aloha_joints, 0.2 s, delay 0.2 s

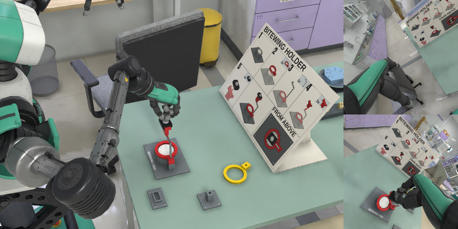R joints 147 67 -109 129 83 -81 65, 464 -205 180, 2 -1 -100, 100 -7 2, 0, tips 15 38 124, 24 51 126, 6 52 125, -10 40 66, -21 39 60. L joints 120 52 -52 114 88 -115 57, 421 188 335, 0 0 -100, -100 0 0, 96, tips 15 12 123, 21 -106 124, 4 -106 125, -13 -107 122, -28 -104 102. Torso joints 178. Base. Camera 125 -1000 955, 31 68 -67, 91 -41 0
[2.100, 0.910, -0.914, 1.985, 1.539, -2.010, 1.002, 1.00, 0.015, 0.012, 0.123, 0.021, -0.106, 0.124, 0.004, -0.106, 0.125, -0.013, -0.107, 0.122, -0.028, -0.104, 0.102, 2.562, 1.177, -1.903, 2.258, 1.440, -1.418, 1.138, 0.00, 0.015, 0.038, 0.124, 0.024, 0.051, 0.126, 0.006, 0.052, 0.125, -0.010, 0.040, 0.066, -0.021, 0.039, 0.060, 0.178, 0.000, 0.000, 0.000]

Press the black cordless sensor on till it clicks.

[2.100, 0.909, -0.915, 1.985, 1.538, -2.010, 1.002, 1.00, 0.015, 0.012, 0.123, 0.021, -0.106, 0.124, 0.004, -0.106, 0.125, -0.013, -0.107, 0.122, -0.028, -0.104, 0.102, 2.544, 1.185, -1.912, 2.272, 1.414, -1.405, 1.149, 0.00, 0.016, 0.048, 0.122, 0.023, 0.047, 0.124, 0.006, 0.047, 0.124, -0.010, 0.040, 0.064, -0.021, 0.039, 0.058, 0.178, 0.000, 0.000, 0.000]
